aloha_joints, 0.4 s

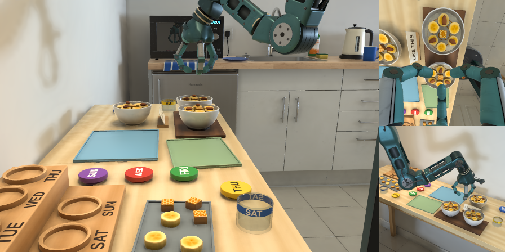R joints 38 13 110 17 -86 158, 423 -232 981, 0 -1 -100, -98 20 0, 36, tips 0 -27 137, 22 13 137, -22 13 137. Torso joints 790. Base. Camera 248 832 1109, 18 -95 -26, -98 -18 0
[0.669, 0.219, 1.924, 0.290, -1.495, 2.751, 0.24, 0.000, -0.027, 0.137, 0.022, 0.013, 0.137, -0.022, 0.013, 0.137, 0.790, 0.000, 0.000, 0.000]

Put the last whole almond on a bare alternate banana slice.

[0.552, 0.068, 1.918, 0.434, -1.369, 2.489, 0.16, 0.000, -0.022, 0.137, 0.017, 0.010, 0.136, -0.017, 0.010, 0.136, 0.790, 0.000, 0.000, 0.000]
